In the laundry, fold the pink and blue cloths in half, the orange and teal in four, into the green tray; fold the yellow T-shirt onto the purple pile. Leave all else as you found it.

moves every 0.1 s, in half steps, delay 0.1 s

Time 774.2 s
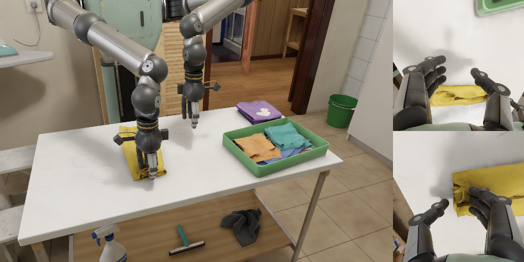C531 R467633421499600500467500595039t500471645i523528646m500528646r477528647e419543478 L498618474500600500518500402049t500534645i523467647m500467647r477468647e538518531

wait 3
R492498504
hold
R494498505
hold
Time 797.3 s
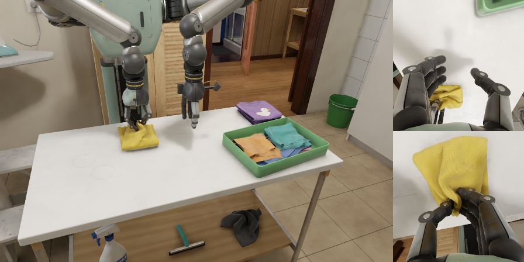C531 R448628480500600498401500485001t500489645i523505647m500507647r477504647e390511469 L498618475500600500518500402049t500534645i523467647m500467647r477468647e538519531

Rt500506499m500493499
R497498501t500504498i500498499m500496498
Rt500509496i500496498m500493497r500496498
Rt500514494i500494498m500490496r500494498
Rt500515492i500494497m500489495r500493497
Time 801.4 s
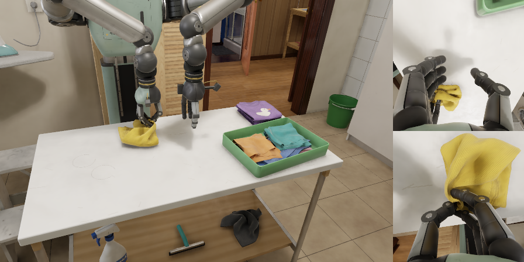C531 R458628486501600498402501478000t500493644i523494644m500510649r477493643e399513472 L498618475500600500518500402049t500534645i523467647m500467647r477468647e538519531

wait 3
Rt500509495i500501500m500487495r500502501
Rt500503497i500507501m500493496r500508502
Rt500496500i500515502m500499497r500516503
Rt500493501i500516503m500502498r500516503
hold
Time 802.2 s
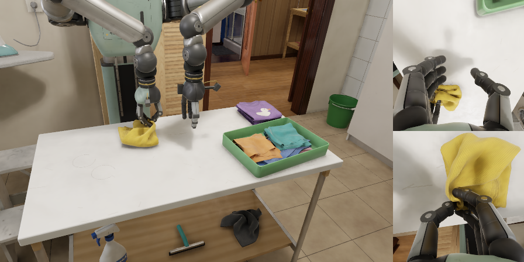C531 R458628486501600498402501478000t500492644i523500645m500510648r477500645e399513472 L498618475500600500518500402049t500534645i523467647m500467647r477468647e538519531

Rt500495501i500506501
Rt500498500
Rt500499500
Rt500497500i500503500m500502500r500503500
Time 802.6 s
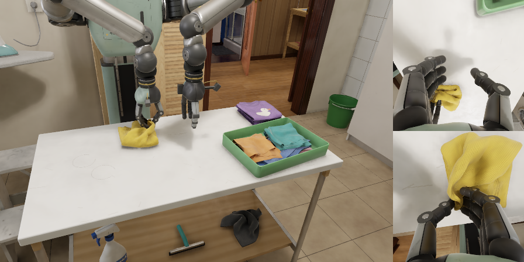C531 R458628486501600498402501478008t500486645i523512647m500512647r477511647e399513472 L498618475500600500518500402049t500534645i523467647m500467647r477468647e538519531

hold
Rt500498500m500502500
hold
Rt500497500i500503500m500503500r500503500
R497498501m500503500
hold
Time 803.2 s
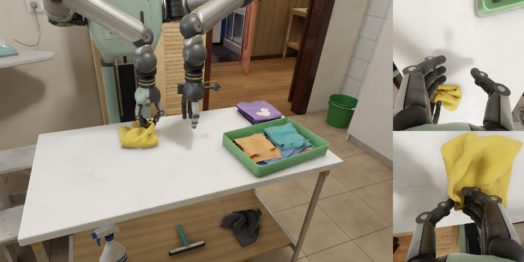C531 R458628486501600498402501478013t500484645i523515647m500514647r477514647e399513472 L498618475500600500518500402049t500534645i523467647m500467647r477468647e538519531

hold
Rt500497500i500503500m500503500r500503500
R497498501
hold
hold
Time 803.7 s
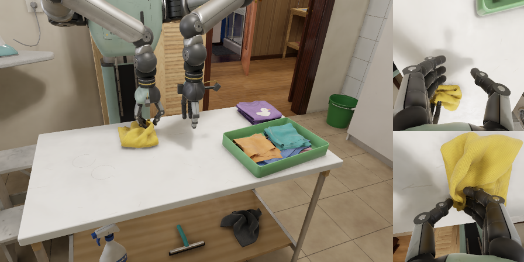C531 R458628486501600498402501478020t500480645i523518647m500518647r477518647e399513472 L498618475500600500518500402049t500534645i523467647m500467647r477468647e538519531

Rt500497500i500502500m500503500r500503500
R496498501t500497500i500503500
hold
hold
Rt500498500i500502500m500502500r500503500
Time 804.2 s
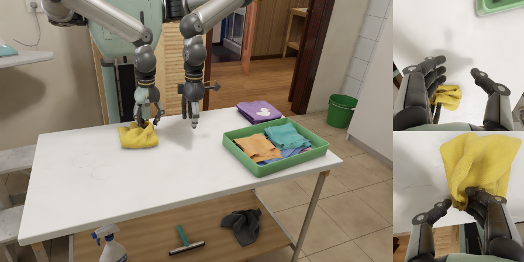C531 R458628486501600498402501478027t500477645i523521647m500521647r477521647e399512472 L498618475500600500518500402049t500534645i523467647m500467647r477468647e538519531

R497496501t500497500i500503500m500503500
R496486501
R494470498t500497500i500502500m500502500r500502500
R492464498i500502500m500502500r500502500
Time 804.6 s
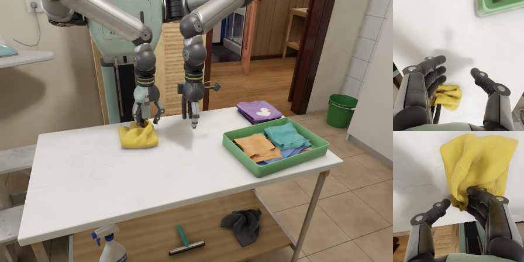C531 R457626485501600498402501478032t500474645i523524647m500524647r477524647e398512472 L498618475500600500518500402049t500534645i523467647m500467647r477468647e538519531

R492466498e487476506
R494476498
hold
hold
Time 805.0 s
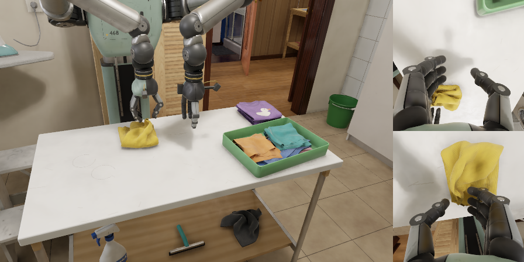C531 R456620485501600498402501478035t500473645i523526647m500526647r477525647e395507473 L498618475500600500518500402049t500534645i523467647m500467647r477468647e538519531

hold
hold
hold
R497508497t500501500i500499500m500499500r500499500
R496516492t500502500i500498500m500498500
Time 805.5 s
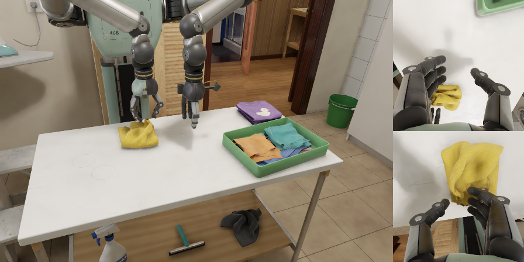C531 R456620485501600498402501478035t500473645i523526647m500526647r477526647e395507473 L498618475500600500518500402049t500534645i523467647m500467647r477468647e538519531

R495520494t500504499m500498499r500497499
R497522497t500502500m500498500
R498522499t500503499i500498499r500497499
R498518499t500501500i500499500r500499500
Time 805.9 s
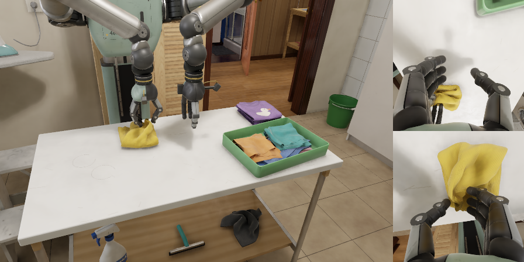C531 R456625483501600498402501478031t500475645i523524647m500524647r477523646e396510472 L498618474500600500518500402049t500534645i523467647m500467647r477468647e538519531

R497510501t500500501
Rt500499500r500501500
hold
hold
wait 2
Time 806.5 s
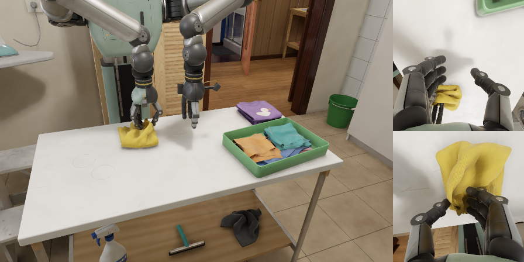C531 R456627483501600498402501478029t500476645i523522647m500522647r477523646e396511471 L498618475500600500518500402049t500534645i523467647m500467647r477468647e538519531

hold
Ri500499500m500499500
Rt500504499i500497499m500497499r500498500
Rt500501500i500498500m500498500r500499500
Rt500504500i500497500m500497500r500496500
Rt500503500i500498500m500498500r500499500
Rt500508498i500495499m500495499r500496499
Rt500512496i500493498m500493498r500494498
hold
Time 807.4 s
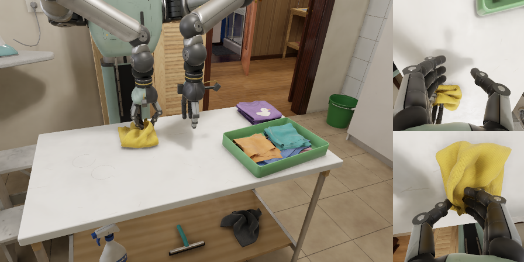C531 R456627483501600498402501478019t500481644i523518646m500518646r477519646e396511471 L498618475500600500518500402049t500534645i523467647m500467647r477468647e538519531

Rt500508497i500495499m500495499r500495499
Rt500505499i500496500m500496500r500496500
Ri500497500m500497500
R497498501t500503500i500497500m500497500r500497500
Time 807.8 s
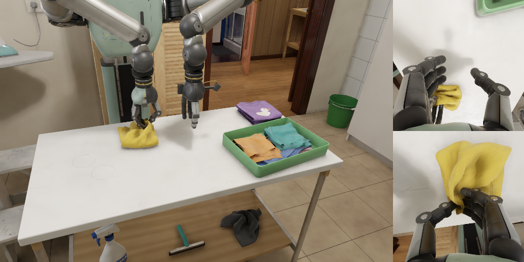C531 R456627483501600498402501478004t500490641i523512645m500512645r477513645e396511471 L498618475500600500518500402049t500534645i523467647m500467647r477468647e538519531

Rt500504500i500497500m500496500r500497500
Rm500496499
R497498501t500504499i500497500m500496499r500497500
Rt500505498i500497499m500495498r500497499
R496498501i500497499m500494498r500497499
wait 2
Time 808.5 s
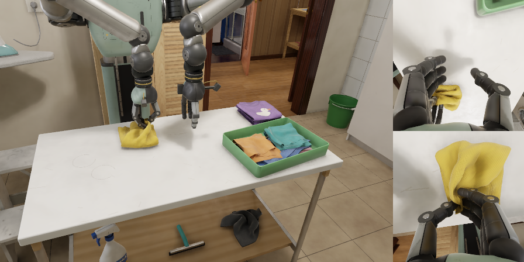C531 R455627483501600498402501478001t500492642i523507644m500511646r477508644e396511471 L498618475500600500518500402049t500534645i523467647m500467647r477468647e538519531

Rr500499500
hold
Rt500505498
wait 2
Ri500499500
hold
Rm500493498
Rr500499500
R496494501t500505498
R487484500
R478478497500498500500t500506498
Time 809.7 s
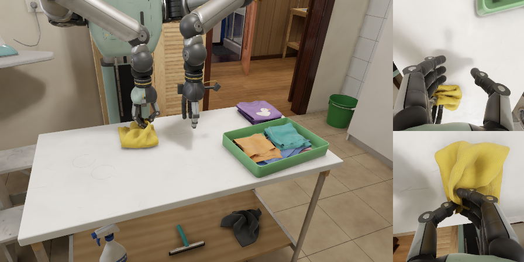C531 R455626483501600498402501478001t500492642i523505644m500511646r477506644e396511471 L498618475500600500518500402049t500534645i523467647m500467647r477468647e538519531

R473480498
R472484497500496500500i500499500
R470486495500496500500m500492498r500499500
R474492496499496502500
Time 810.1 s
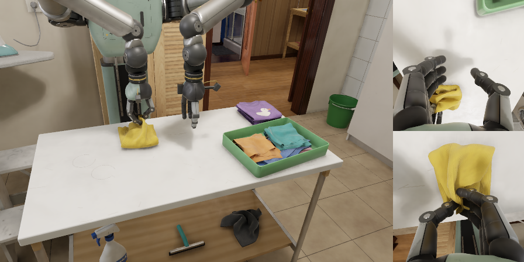C531 R451623482501600498403501477001t500493642i523505644m500512646r477506644e390508471 L498618475500600500518500402049t500534645i523467647m500467647r477468647e538519531

R485496500t500506498i500499500
Rm500491497
Ri500499500r500499500
Rt500507497i500499500
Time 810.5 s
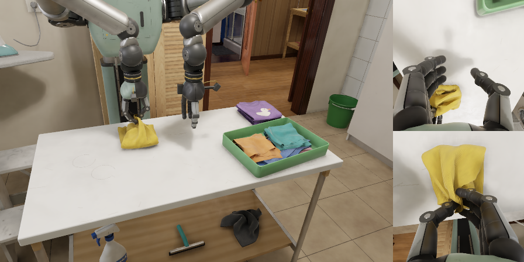C531 R447622481500600498403500474001t500493642i523504644m500512647r477505644e387507471 L498618475500600500518500402049t500534645i523467647m500467647r477468647e538519531

Rm500490497r500499500
R497498501i500499500
Rr500499500
hold
Ri500499500
Rt500507497
hold
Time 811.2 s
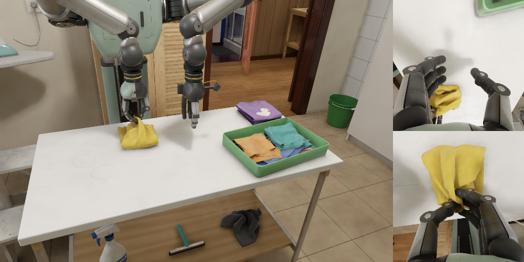C531 R447621481500600498403500474000t500494642i523503644m500512648r477504644e387507471 L498618475500600500518500402049t500534645i523467647m500467647r477468647e538519531

Rm500489496r500499500
Rt500507497
hold
hold
Ri500499500
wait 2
Rt500508497
hold
R494498500m500488496
R484496499t500508496r500499500
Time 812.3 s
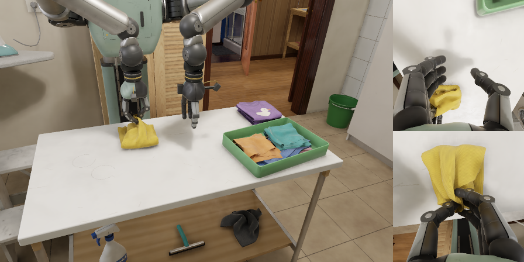C531 R447621481500600498403500474000t500494643i523501644m500512648r477503644e387507471 L498618475500600500518500402049t500534645i523467647m500467647r477468647e538519531

R472496497501498498500i500499500
R462498494e467492498
R458502493500496500500e468496496
R456508492m500487495e468504494
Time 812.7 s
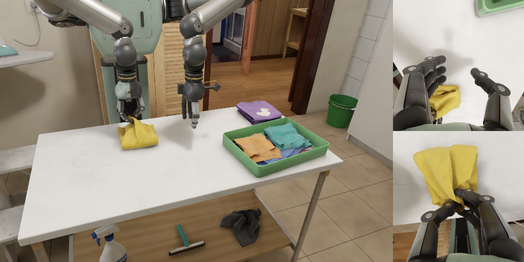C531 R441621480501600498404500474000t500495643i523501644m500513648r477502644e382505470 L498618475500600500518500402049t500534645i523467647m500467647r477468647e538519531

R463518492500498500500
R474526496500498500500
R484528499
R491526501
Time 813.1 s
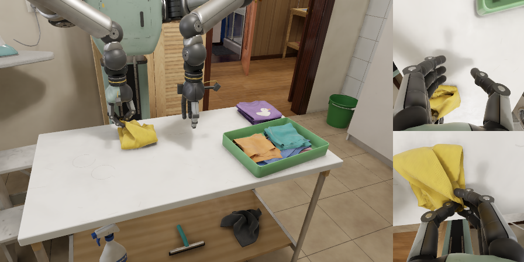C531 R434624479501600498404500472000t500495643i523501644m500513648r477502644e376507469 L498618475500600500518500402049t500534645i523467647m500467647r477468647e538519531

R497516503
hold
R499500502
hold
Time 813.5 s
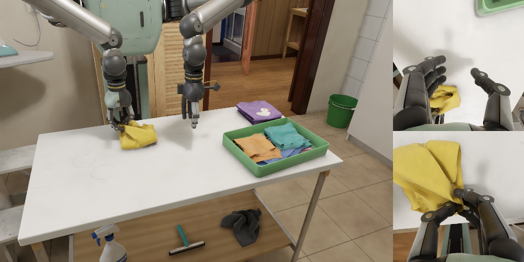C531 R433629479501600498404500471000t500495643i523501644m500513648r477502644e377510468 L498618474500600500518500402049t500534645i523467647m500467647r477468647e538519531

hold
R501502503
R506510502500498500500
R508514502500496500500t500506497i500501500m500488496
R510512503t500502499i500504501m500491497r500503501
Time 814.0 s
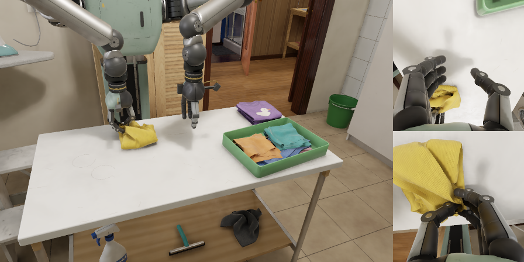C531 R434631479500600498404500470000t500495643i523501644m500513648r477502644e378511467 L498618475500600500518500402049t500534645i523467647m500467647r477468647e538519531

R508510502498498499500t500494501i500510502m500498498r500508502
R506506502t500494502i500508503m500497499r500507503
R503504503500498500500t500492502i500507502m500499498r500507502
R503504503t500492502
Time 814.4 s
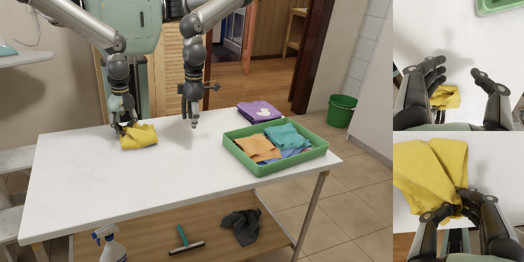C531 R435633479501600497405500469003t500491644i523509646m500511647r477508646e380513467 L498618475500600500518500402049t500534645i523467647m500467647r477468647e538519531

R503504503t500491501i500504500m500502499r500504500
R505502504t500491501m500503500r500503500
R505502504t500492501i500504500m500503500r500503500
R503502503500498500500t500493501
